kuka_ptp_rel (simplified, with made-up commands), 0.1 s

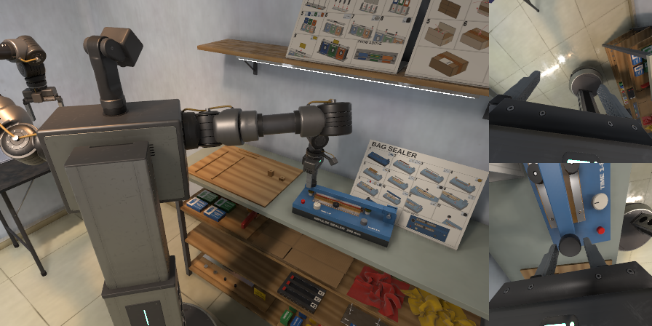R joints 66 112 -89 107 -67 2 -141, 181 -677 122, 0 0 -100, -74 68 0, 49. L joints 136 37 -135 93 -75 34 136, 533 380 358, 0 0 -100, 0 -100 0, 110. Torso joints 807. Base. Camera -823 -201 864, 84 -16 -52, -19 -98 -1

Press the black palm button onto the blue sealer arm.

R: PTP_REL {A1 -0.01, A2 0.01, A3 0.08, A4 -0.03, A5 -0.07, A6 0.04, A7 -0.03}
R: GRIP(53.7)
